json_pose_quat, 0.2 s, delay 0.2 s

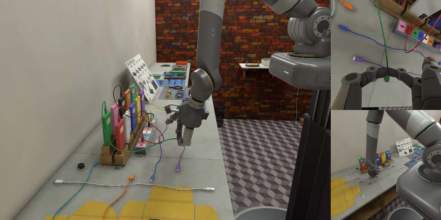R 526 51 882, 30 -25 -92, 11 -95 30, 0, tips 0 -8 159, 30 107 171, 0 11 161, -30 126 156. Base. Camera 583 951 1338, 0 -94 -34, -100 1 -1
{"arm": {"position": [0.526, 0.051, 0.882], "rotation": [0.140, 0.977, 0.078, 0.141], "gripper": 0.000, "thumb": [0.000, -0.008, 0.159], "index": [0.030, 0.107, 0.171], "middle": [0.000, 0.011, 0.161], "ring": [-0.030, 0.126, 0.156]}, "base": [0.000, 0.000, 0.000]}

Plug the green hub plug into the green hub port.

{"arm": {"position": [0.566, -0.004, 0.910], "rotation": [0.181, 0.928, 0.055, 0.322], "thumb": [0.000, 0.002, 0.151], "index": [0.030, 0.113, 0.166], "middle": [0.000, 0.000, 0.156], "ring": [-0.030, 0.126, 0.155]}}
